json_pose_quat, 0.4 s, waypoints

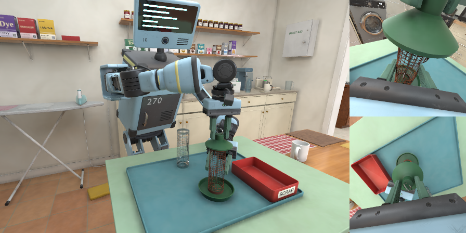R 633 -117 223, -1 -1 -100, -44 -90 1, 37. L 634 -120 100, 45 -79 -41, -87 -49 0, 55. Base. Camera 1006 -586 439, -77 58 -25, 60 80 0
{"right": {"position": [0.633, -0.117, 0.223], "rotation": [0.003, 0.974, -0.226, -0.002], "gripper": 0.037}, "left": {"position": [0.634, -0.120, 0.100], "rotation": [0.273, 0.725, -0.425, 0.469], "gripper": 0.055}, "base": [0.000, 0.000, 0.000]}

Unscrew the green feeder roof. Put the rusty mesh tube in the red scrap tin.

{"right": {"position": [0.634, -0.117, 0.223], "rotation": [0.003, 0.771, -0.637, -0.001]}, "left": {"position": [0.634, -0.119, 0.096], "rotation": [0.271, 0.726, -0.425, 0.467], "gripper": 0.045}}
